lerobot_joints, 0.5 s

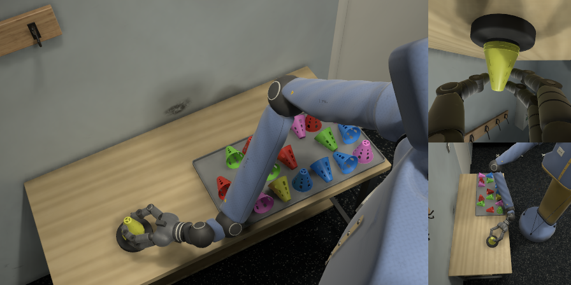R joints 56 19 -125 85 55 -51 -27, 818 69 91, 92 25 -30, -28 96 -5, 35, tips 0 -31 176, 15 31 177, -15 22 178. Torso joints 892. Base. Camera 56 487 1570, 39 -45 -80, -82 -57 -8
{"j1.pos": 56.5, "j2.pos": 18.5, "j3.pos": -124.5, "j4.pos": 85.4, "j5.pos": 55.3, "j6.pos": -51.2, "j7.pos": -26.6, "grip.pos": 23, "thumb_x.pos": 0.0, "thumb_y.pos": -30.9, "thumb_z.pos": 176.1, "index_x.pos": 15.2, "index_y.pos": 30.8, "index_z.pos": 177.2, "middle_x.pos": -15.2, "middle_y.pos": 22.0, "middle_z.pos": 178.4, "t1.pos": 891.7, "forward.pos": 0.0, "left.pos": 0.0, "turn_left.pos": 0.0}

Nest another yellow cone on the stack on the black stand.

{"j1.pos": 56.5, "j2.pos": 18.4, "j3.pos": -124.6, "j4.pos": 85.2, "j5.pos": 55.2, "j6.pos": -51.2, "j7.pos": -26.6, "grip.pos": 35, "thumb_x.pos": 0.0, "thumb_y.pos": -41.7, "thumb_z.pos": 175.9, "index_x.pos": 15.2, "index_y.pos": 41.6, "index_z.pos": 177.2, "middle_x.pos": -15.2, "middle_y.pos": 36.0, "middle_z.pos": 177.5, "t1.pos": 891.7, "forward.pos": 0.1, "left.pos": 0.0, "turn_left.pos": 0.0}
